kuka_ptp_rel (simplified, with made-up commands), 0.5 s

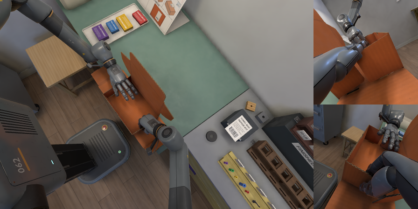R joints 55 65 -91 96 -53 44 108, 395 -113 818, -24 0 -97, 2 100 0, 0, tips 17 38 123, 24 52 125, 6 53 125, -13 47 121. L joints 61 65 -118 97 20 41 35, 408 116 789, -11 -48 -87, -12 88 -47, 28, tips 59 -103 74, 33 -143 96, 6 -153 101, -22 -146 95. Torso joints 680. Base. Camera 377 -180 1595, 18 16 -97, 82 -56 6

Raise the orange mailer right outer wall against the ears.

R: PTP_REL {A1 -1.01, A2 2.07, A3 -0.18, A4 2.40, A5 0.00, A6 -3.25, A7 2.82}
L: PTP_REL {A1 3.97, A2 -5.02, A3 -3.68, A4 -6.78, A5 -1.14, A6 6.03, A7 2.57}
L: GRIP(28.6)
L: SET_ring({ring_x 0.0, ring_y 1.6, ring_z 2.2})
